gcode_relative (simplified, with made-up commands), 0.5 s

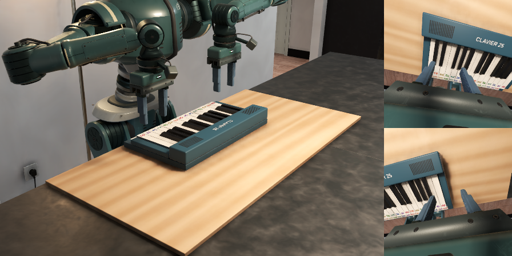R 345 -305 144, 0 0 -100, -1 -100 0, 60. L 345 7 145, 0 1 -100, -1 -100 -1, 60. Base. Camera 1120 -1115 587, -57 72 -40, 78 62 -1

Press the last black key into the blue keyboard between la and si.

M2
